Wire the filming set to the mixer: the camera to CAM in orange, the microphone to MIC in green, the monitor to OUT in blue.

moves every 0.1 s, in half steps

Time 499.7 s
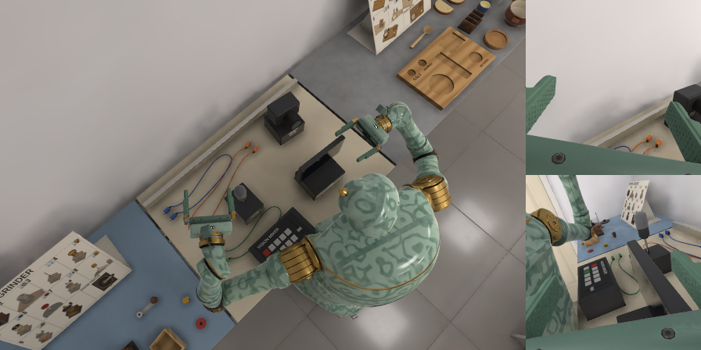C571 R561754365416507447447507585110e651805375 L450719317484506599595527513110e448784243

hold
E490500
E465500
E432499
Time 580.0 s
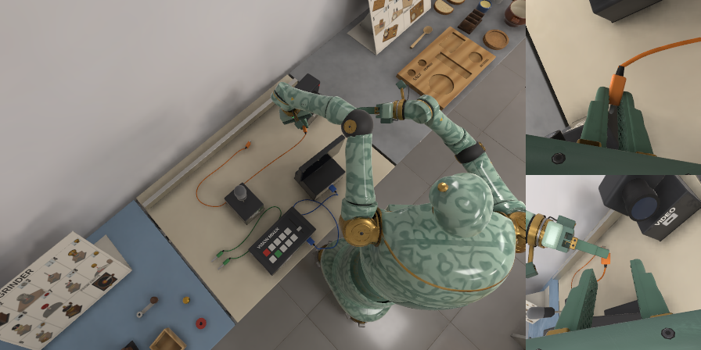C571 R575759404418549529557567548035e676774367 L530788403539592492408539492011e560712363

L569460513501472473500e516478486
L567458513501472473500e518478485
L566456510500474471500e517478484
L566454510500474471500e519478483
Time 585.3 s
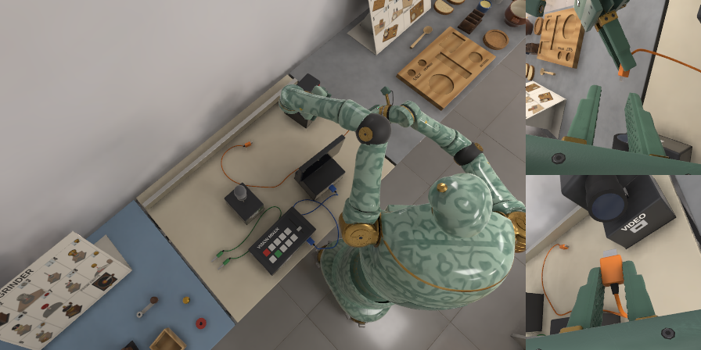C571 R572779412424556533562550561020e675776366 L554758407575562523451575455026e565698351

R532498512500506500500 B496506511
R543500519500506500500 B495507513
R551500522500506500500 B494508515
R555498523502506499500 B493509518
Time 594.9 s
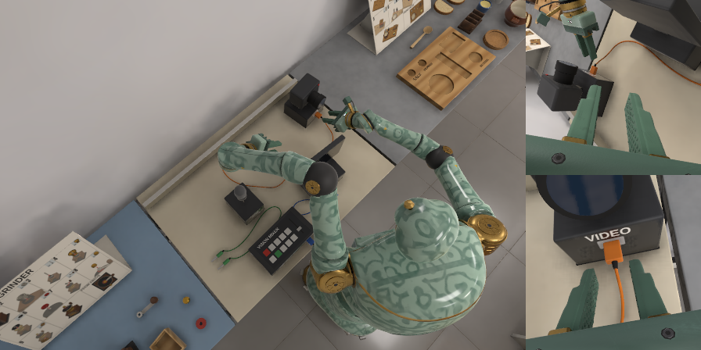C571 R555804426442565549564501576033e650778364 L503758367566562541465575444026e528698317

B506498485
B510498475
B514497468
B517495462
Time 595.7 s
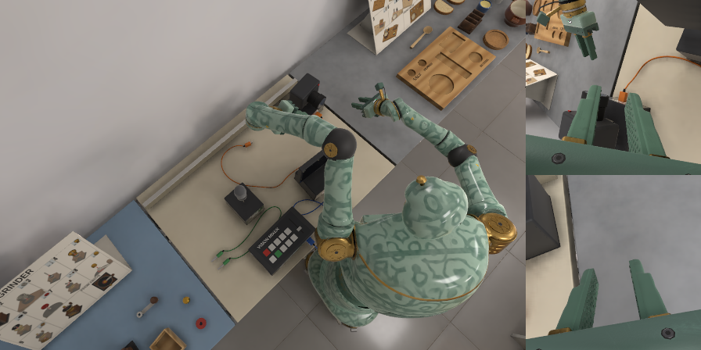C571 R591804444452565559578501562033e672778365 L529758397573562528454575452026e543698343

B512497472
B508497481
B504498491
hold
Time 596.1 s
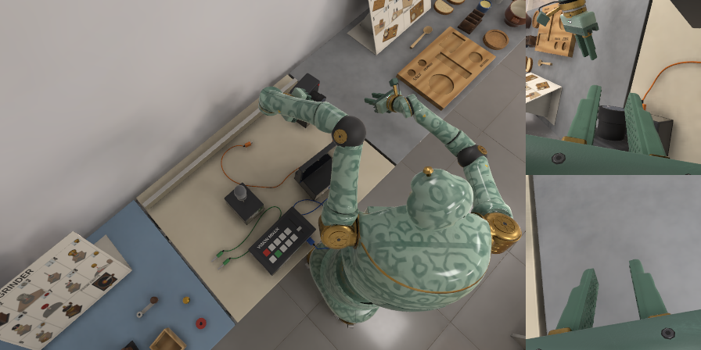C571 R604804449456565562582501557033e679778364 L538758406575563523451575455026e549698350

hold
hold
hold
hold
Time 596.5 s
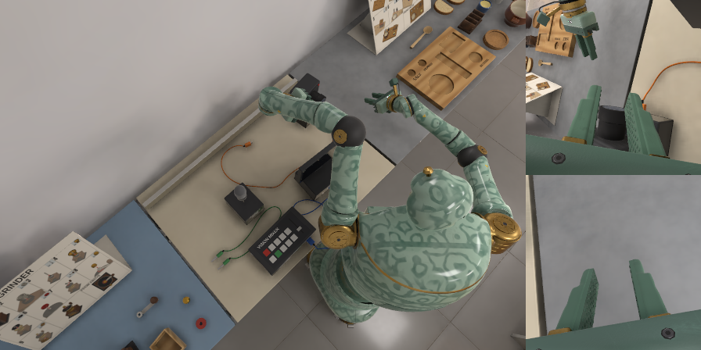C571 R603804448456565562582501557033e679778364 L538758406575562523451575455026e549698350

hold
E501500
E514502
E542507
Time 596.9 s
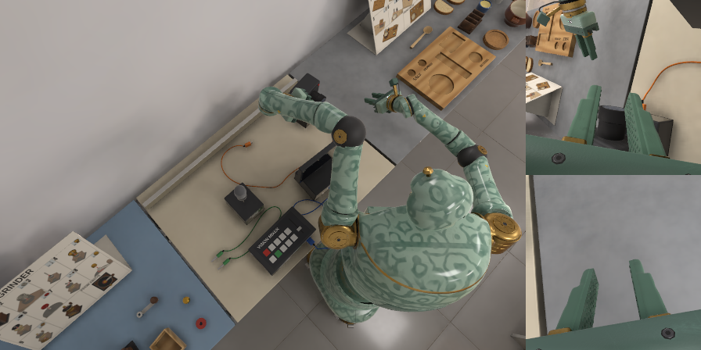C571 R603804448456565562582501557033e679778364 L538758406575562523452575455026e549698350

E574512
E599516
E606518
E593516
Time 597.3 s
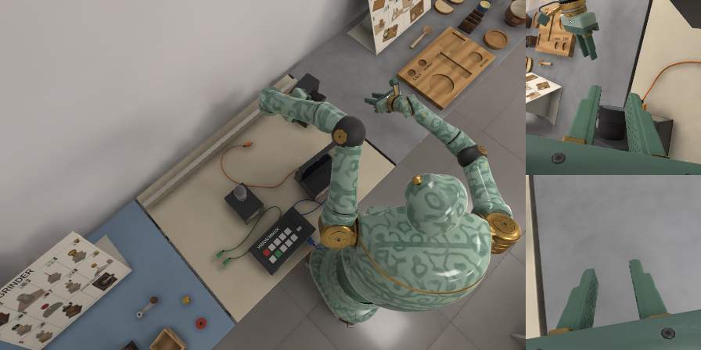C571 R603804448456565562582501557033e679778364 L538758405575562523451575455026e549698350

E562511
hold
hold
hold
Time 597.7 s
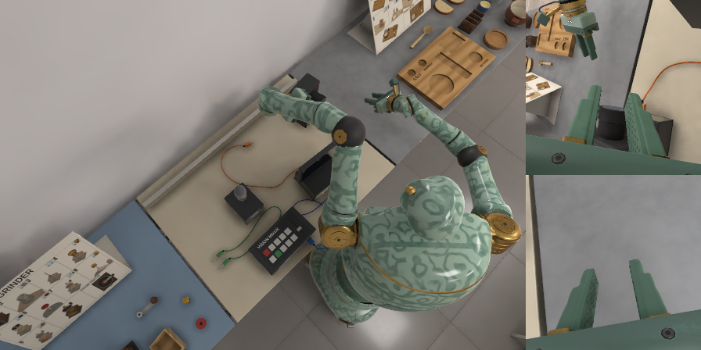C571 R603804448456565562582501557033e679778364 L538758405575562523451575455026e549698350

hold
hold
hold
R497476499 L481508495503510512500
R497452497498498501500 L460518494503522523500
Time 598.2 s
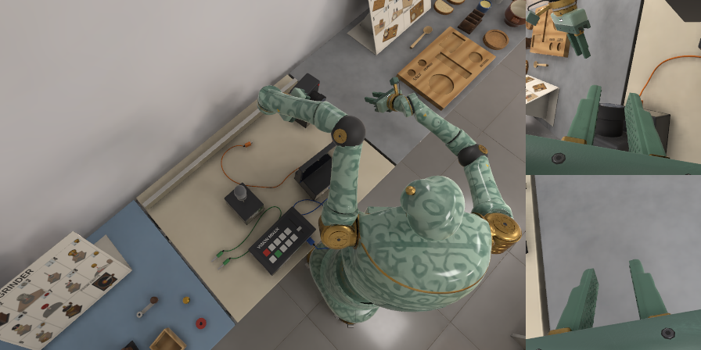C571 R603800448456565562582501558033e679777365 L535759405572567520445572458026e549699351

R497442497 L453522492505526526500
R502446499500500500500 L456522493505526526500
R502466499 L456520495503526527500
R502486499 L455520496503526527500
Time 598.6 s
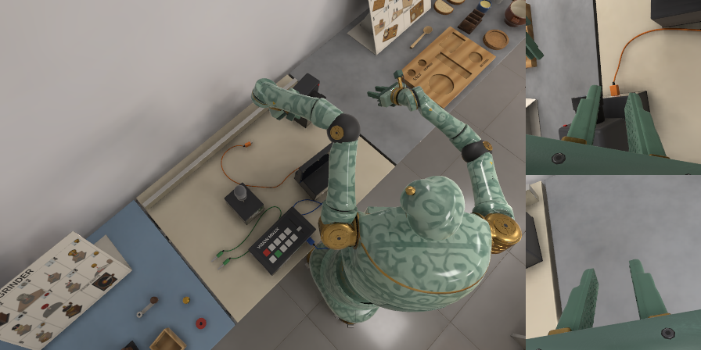C571 R603791448455565562582501558033e680771366 L526764404562578510427562472026e547705356

L452520495501524528500
L452518495501524526500
L453516497501526526500
L453516497501528526500
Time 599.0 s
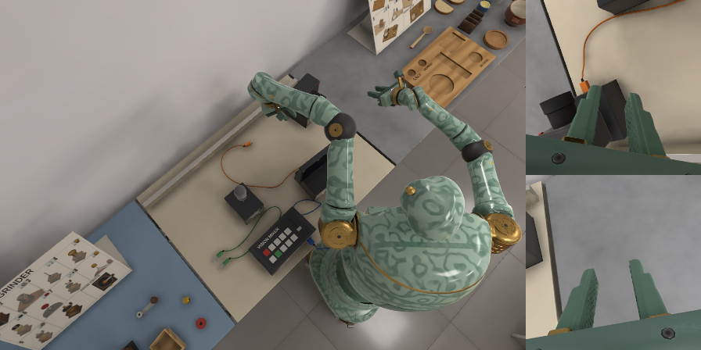C571 R603791448455565561582501558033e680771366 L514768403544590498410544491026e547711360

L451516498498528525500
L449514498498528525500
L447512499498528525500
L447510499498528525500
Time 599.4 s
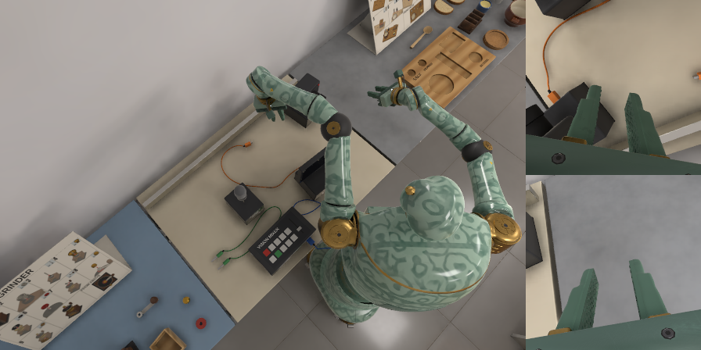C571 R603791448455565561582501558033e680771366 L502771403525596489404526510026e545717364

L446510502495528524500
L444508503495528524500
L445508505495528524500
L445506505494528522500
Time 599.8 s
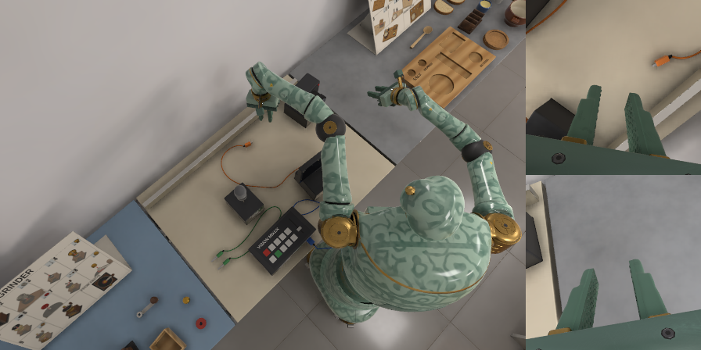C571 R603791448455565561582501558033e680771366 L490773404505598481405510531026e543725367

L443504505494528522500
L442504506494528522500
L442504508493528523500
L447502508492528521500
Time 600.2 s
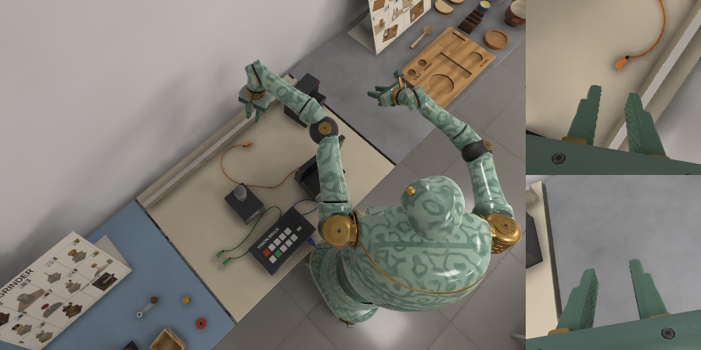C571 R603791448455565561582501558033e680771366 L477775406484596477414498550026e538732369

L469500505495518513500
L489500500
hold
hold
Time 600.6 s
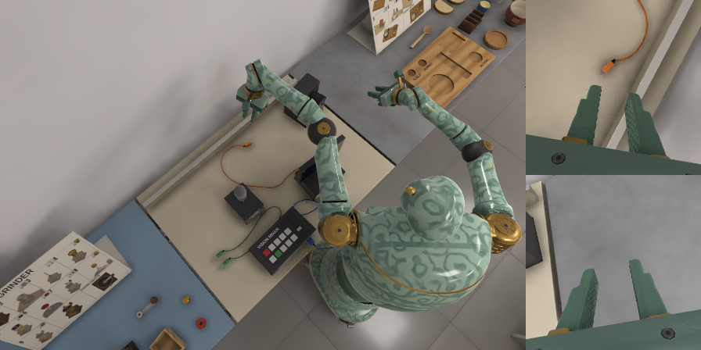C571 R603791448455565561582501558033e680771366 L475775406480595476417496555026e537734370

Le501490497
Le498478495
Le496470491
Le493466490
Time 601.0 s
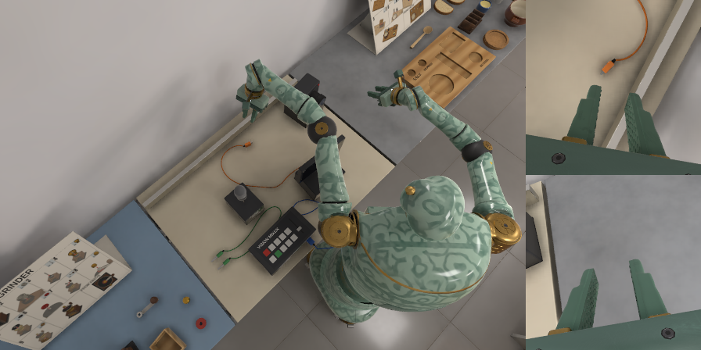C571 R603791448455565561582501558033e680771366 L475775406480595476416496555026e537730369

Re500502500 Le492464486
Le488464483
R499498498 L501498497e485466485
Le485472485
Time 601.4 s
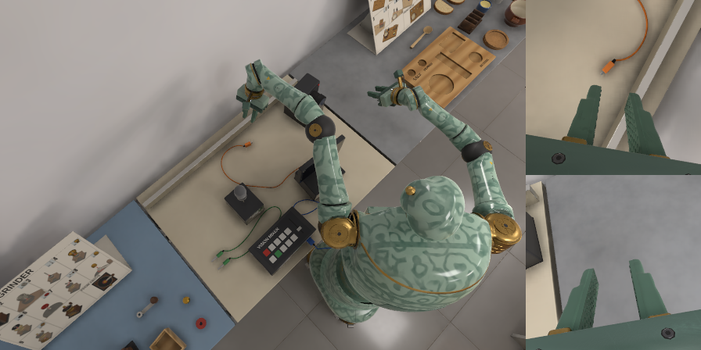C571 R603791448455565561582501558033e680771366 L475775406480595476417496555026e534722365

Le485478487
hold
hold
hold
hold
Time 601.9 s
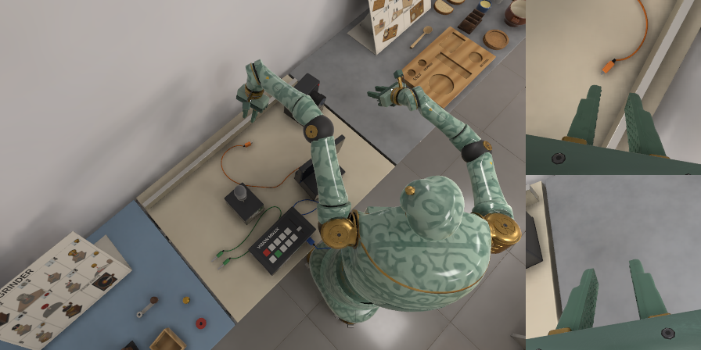C571 R603791448455565561582501558033e680771366 L475775406479595476417496555026e532720364

L500508500
L496544500499498498500
L493582499e497536517
L490602498e501540517
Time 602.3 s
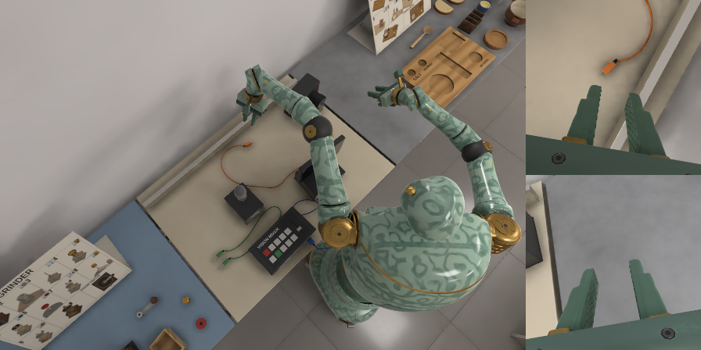C571 R603791448455565561582501558033e680771366 L474784406481595476416497554026e532724366

L493602494e505544517
L498602490501500502500e507544516
L500594489501502502500
L501556493
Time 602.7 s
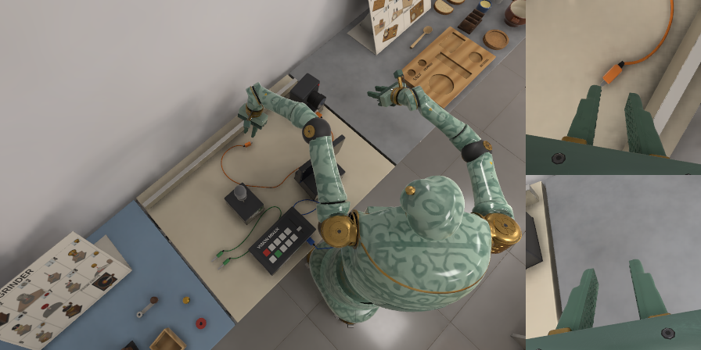C571 R603791448455565562582501558033e680771366 L473807405480595476416496555026e533734369

L501518497
hold
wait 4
L502498499
hold
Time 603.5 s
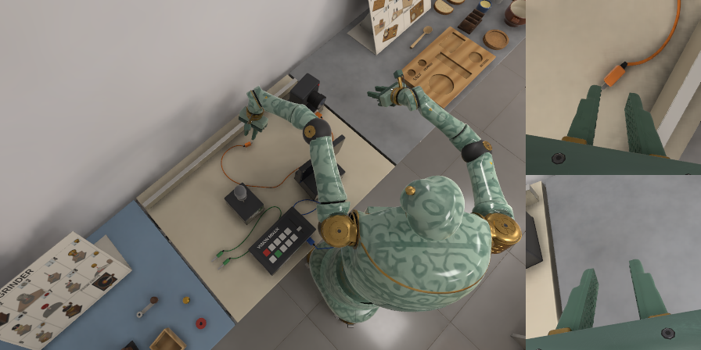C571 R603791448455565561582501558033e680771366 L473810405480595476416496555026e533735369

hold
L500498500
hold
L501502497500508500500
L501506493501522502500e530500504
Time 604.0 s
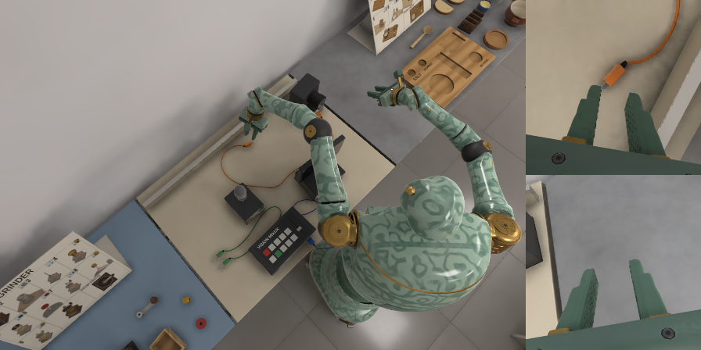C571 R603791448455565561582501558033e680771366 L473810405479595477419496559026e534735370

L501508493501534502500
L502508495503536501500
L501508493503536501500
L503510492502536504500
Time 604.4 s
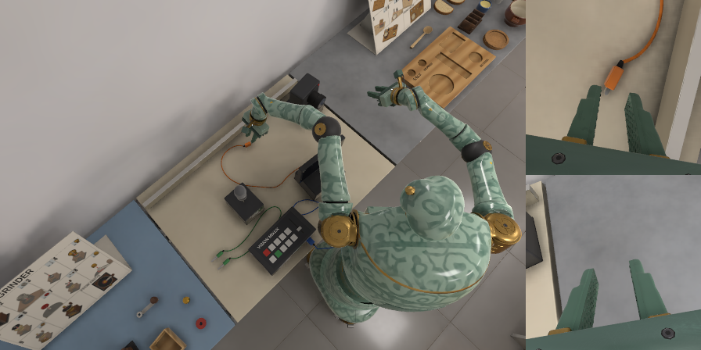C571 R603791448455565561582501558033e680771366 L474812403473595484436495576026e541733370

L504510494502536504500
L504510494501536502500
L499516494502528499500
L491528495
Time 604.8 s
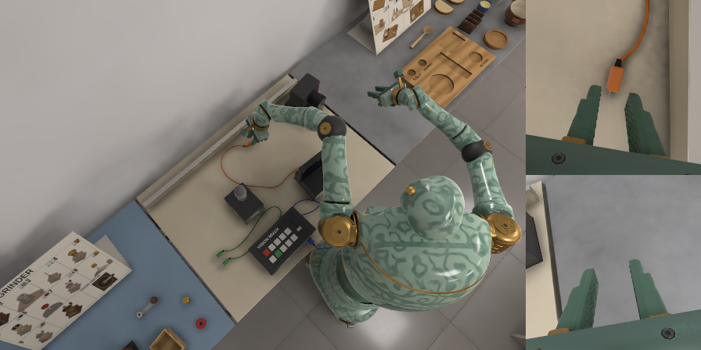C571 R603791448455565561582501558033e680771366 L474816402469595493458493590026e545731370

L488532497500502500500
L490528498
L495518498
L497510499
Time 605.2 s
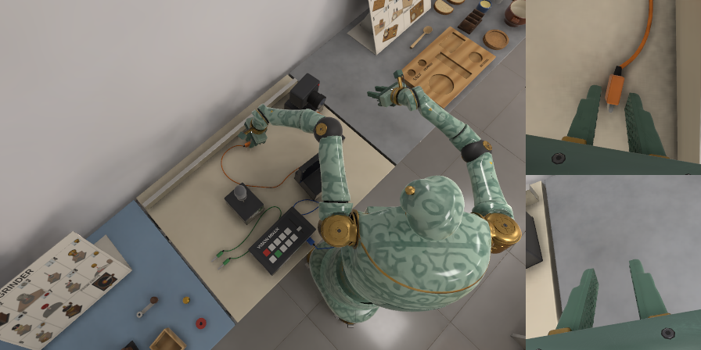C571 R603791448455565561582501558033e680771366 L472822402469595493458493590026e542735371

L499506498
hold
hold
L500496500501500502474
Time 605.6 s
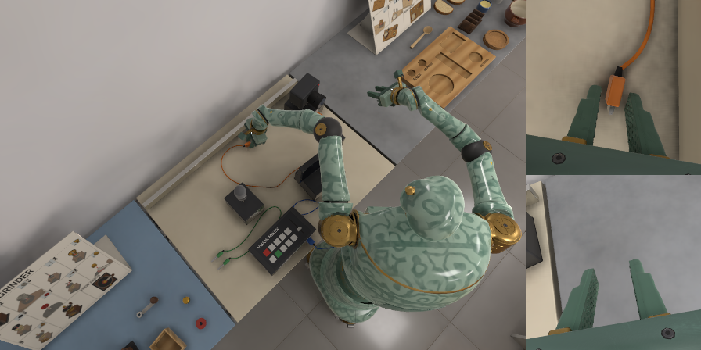C571 R603791448455565561582501558033e680771366 L472822402469595493458493590026e542736371

hold
hold
L499500498
hold
hold
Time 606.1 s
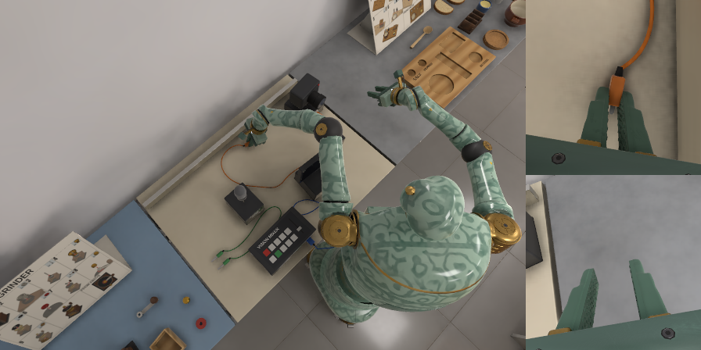C571 R603791448455565561582501558033e680771366 L472822402468595493458492590011e543736371

hold
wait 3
R475476478495498504505 L504456498e503468492
R448454455489498509500 L512416497501498497500
R441442445489498509500 L531424497501490488500
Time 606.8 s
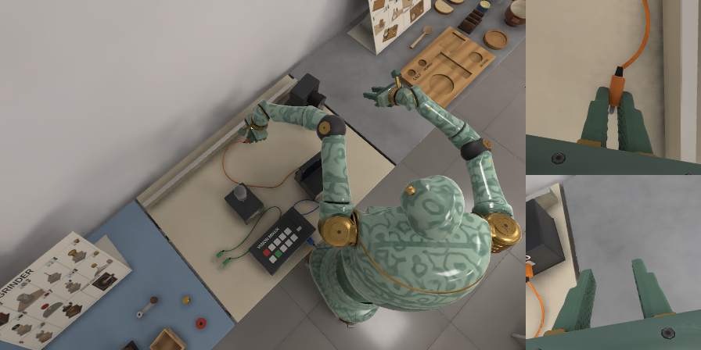C571 R596785442452566558581508558038e678769367 L474811402470595494456492590011e544729369

R444446444488498507497 L550460495501480478500
R445448444488498507500 L561482499501476473500
R446448443490498507500 L564486500501474473500
R449446439491498504500 L565484500501474473500
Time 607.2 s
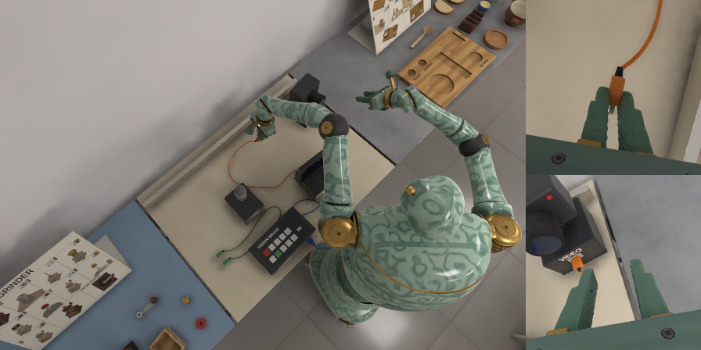C571 R584774429448568552579516558035e673763368 L487806402490599491440501580011e545723366

R454446435491498504500 L567484499500474471500e503484492
R455448432493498503500 L566482501500474471500e506496499
R458450433492500501500 L564482502500474471500e501492497
R460450430492500501500 L564480502500474470500e500490496
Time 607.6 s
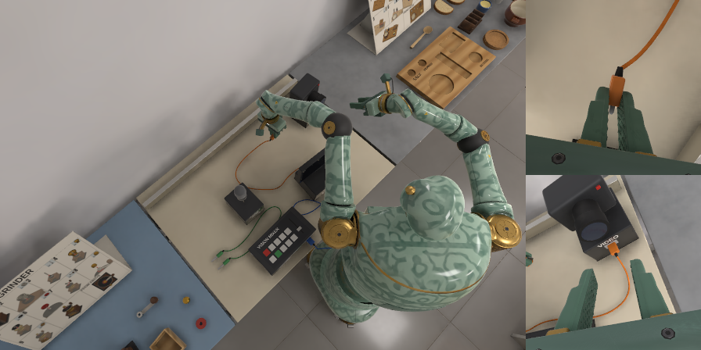C571 R574763414447570547579521558035e668755369 L501803402512599492427514567011e546720365

R464452433495498502500 L563478503500474470500e504496498
R480472459 L563478505498474470500e503494497
R494492487 L563478505498476470500e502490495
L562476506498476470500e498488495
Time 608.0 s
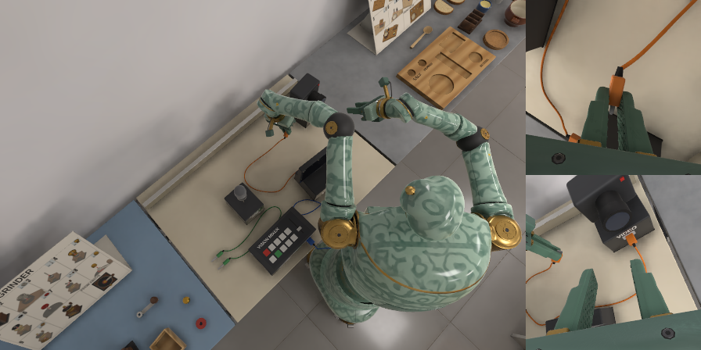C571 R571758407446571545578523558035e665750369 L515798403534594495421532552011e548718364

L560472506497476469500e498490495
L560470506497478469500e500492496
L560472506495478469500e501494497
L559470509494478467500e498490495
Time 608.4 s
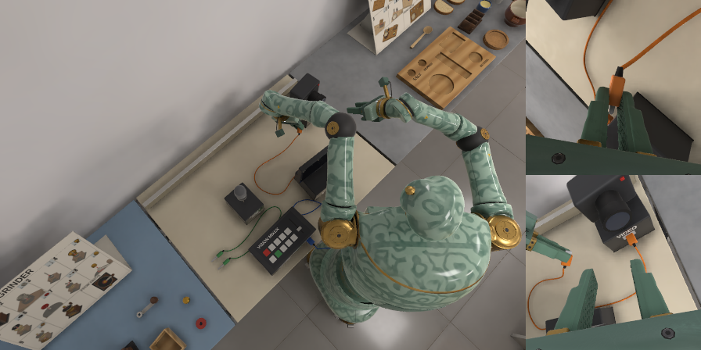C571 R571758407446571545578523558035e665750369 L528792405555584500422551537011e548716363

L557468510494478467500e498490495
L552468510495478469500e503494497
L552468510494480467500e504498498
L552466510494480467500e500492496
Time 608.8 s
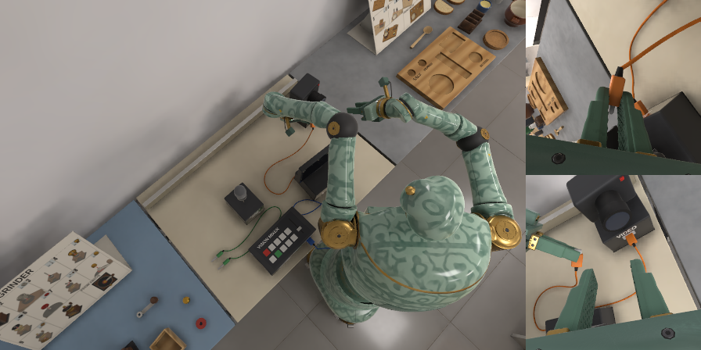C571 R571758407446571545578523558035e665750369 L540785408572569507432569523011e549714362

L551466510494480467500e498490495
L547464512494480467500e500492496
L544466511493480468500e503494497
L544466511493482468500e501490493
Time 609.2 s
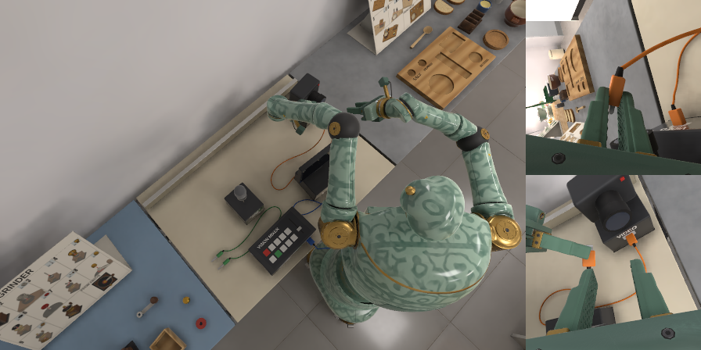C571 R571758407446571545578523558035e665750369 L550778410585551516448585510011e550712361

L544464511493482468500e501490493
L542462512493482468500e500486491
L542462512493482468500e499486492
L541462513492482466500e499490494
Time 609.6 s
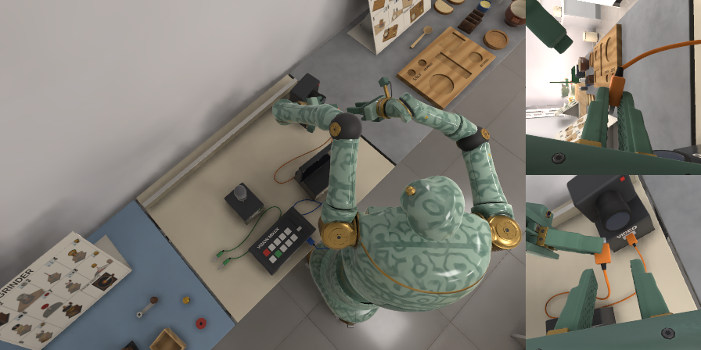C571 R571758407446571545578523558035e665750369 L560769414592530526469595498011e550709359

L535464511493484468500e501490493
L520478506495492483500
L507492501498498495500
L500498500
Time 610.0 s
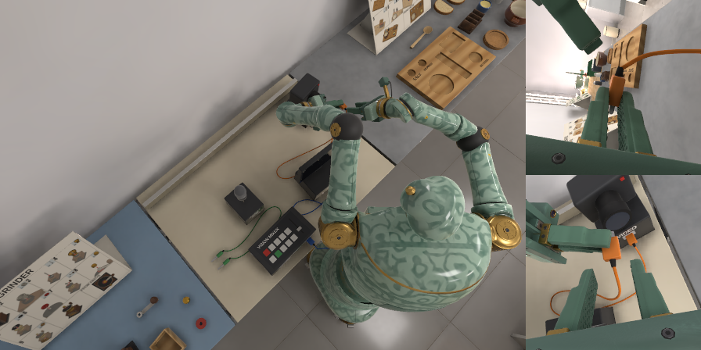C571 R571758407446571545578523558035e665750369 L563766415593521530481598494011e551708358

hold
hold
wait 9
R485512511499504498500
R471524524498506496500
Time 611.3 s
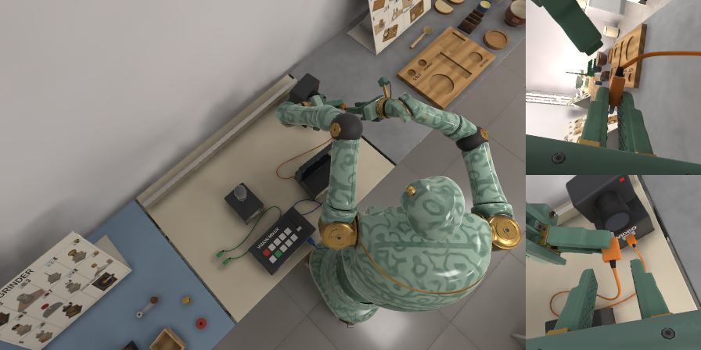C571 R570759408447571546579523557035e663750369 L563766415593521530480598494011e550708358

R470526522
R479522516 L499498498
R488518512
R492512508
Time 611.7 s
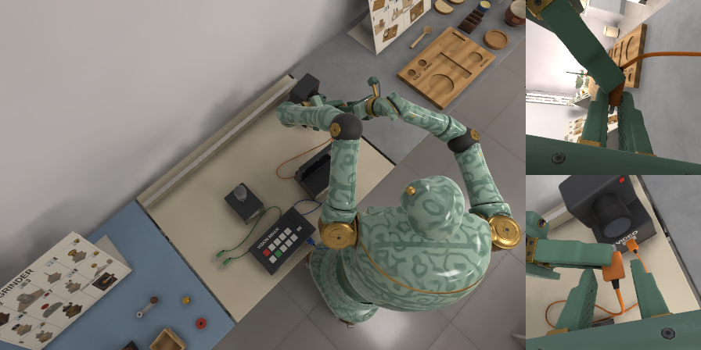C571 R565764412448572546580522556035e658752368 L563766415593521530480598494011e550708358

R495508502
hold
R500500500
R500498500500500500465
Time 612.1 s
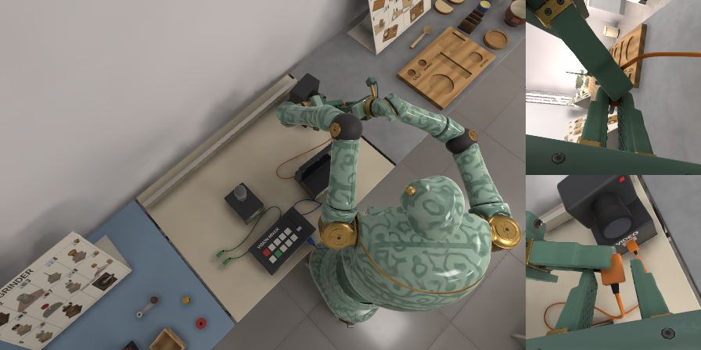C571 R564766413448572546580522556035e657753368 L563766415593521530480598494011e550708358

hold
hold
hold
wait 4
R503498501
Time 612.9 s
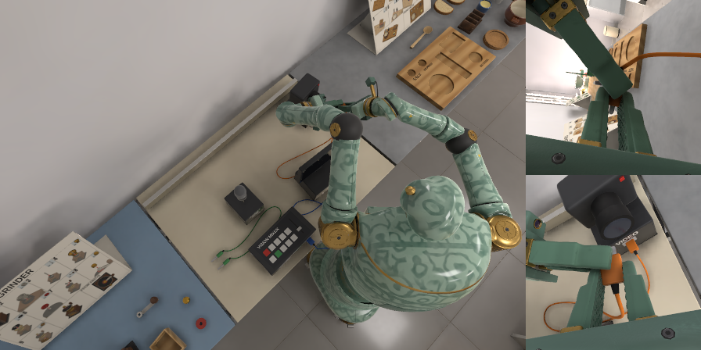C571 R564766413448572546580522556020e657753368 L563766415593521530480598494011e550708358

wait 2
R502496499
hold
L499500498502500499515
hold
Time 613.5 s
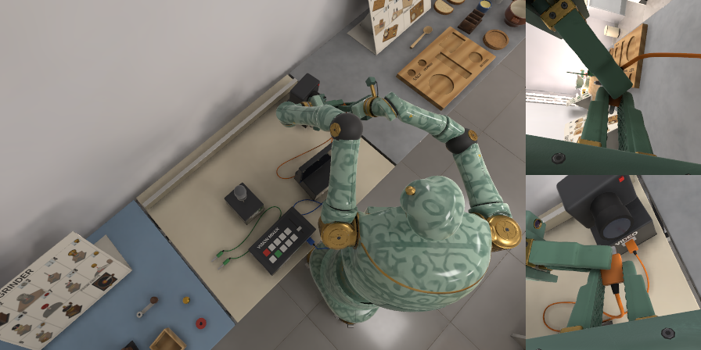C571 R564765413448572546580522556020e657753368 L563766415593520531481598494024e550708358

hold
hold
L494496496
L465488485
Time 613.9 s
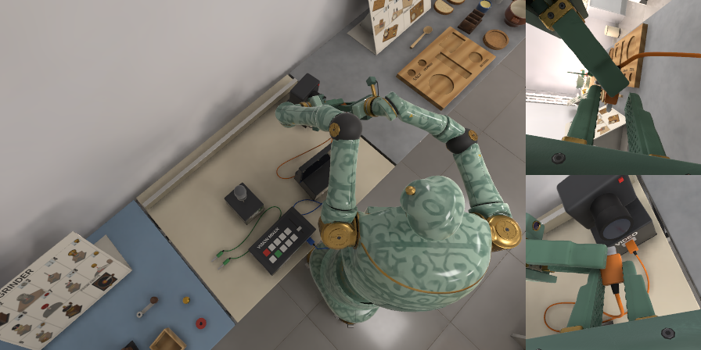C571 R564765413448572546580522556020e657753368 L563766415593520531481598494026e550708358

R505504496 L434476470499500503500
R528520483503500497500 L433458457500498509500
R554538469508498494500 L454442450499498513500
R571548462508496494500 L483428446498500510500
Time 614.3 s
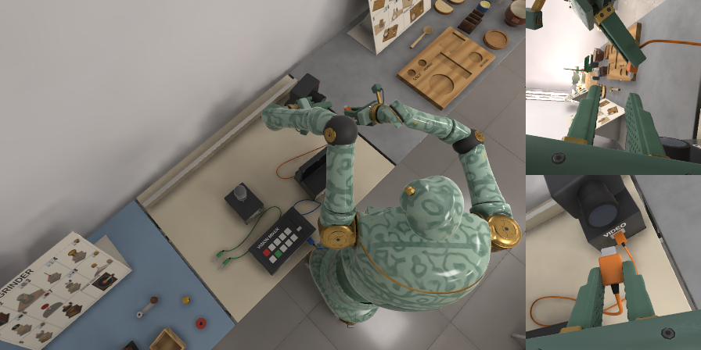C571 R572771409449571549580518557020e665756369 L549755405591526532474596493026e545700352

R571550462508496492500 L500422445498500501500
R568550461507494490500 L511418445501502493500
R568548461505494491500 L519422448503504488500
R571548462505494491500 L517452469502504490500
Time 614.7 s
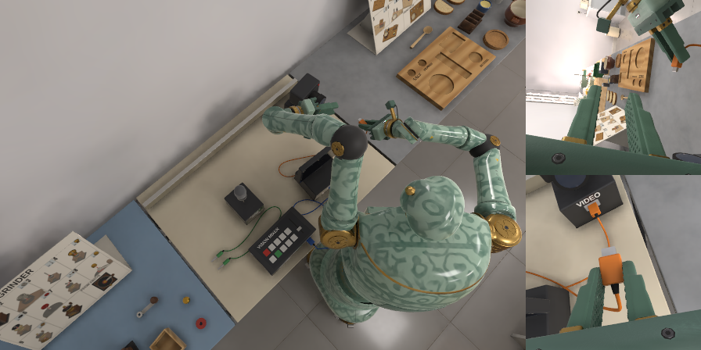C571 R587782401451571551579510561020e681762367 L552739394592521532479598494026e547688338

R567542464505494491500 L506484489
R540528478
hold
hold
